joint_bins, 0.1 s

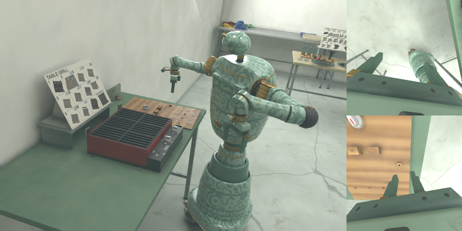R joints 129 135 -112 131 122 -131 78, 186 -518 130, 1 0 -100, -52 -85 0, 34. L joints 111 83 -93 119 137 -121 79, 385 401 234, 1 0 -100, 1 -100 0, 110. Torso joints 306. Base. Camera 1282 1336 925, -47 -78 -42, -87 48 10

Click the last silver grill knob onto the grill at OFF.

128 128 128 128 128 128 128 78 128 128 128 128 128 128 128 255 128 139 120 136
